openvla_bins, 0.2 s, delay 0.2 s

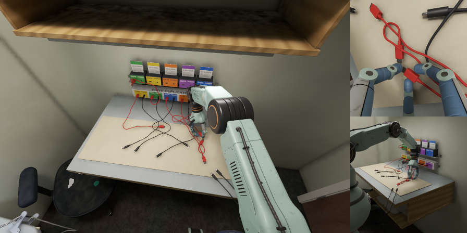R 150 102 841, 19 89 40, -36 -32 88, 26, tips 0 -22 146, 16 10 147, -19 10 147. Base. Head 8 50. Camera 1555, 0 -64 -76

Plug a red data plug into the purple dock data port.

128 128 128 128 128 128 2 128 128 128 122 125 122 128 128 128 128 128 128 128 128
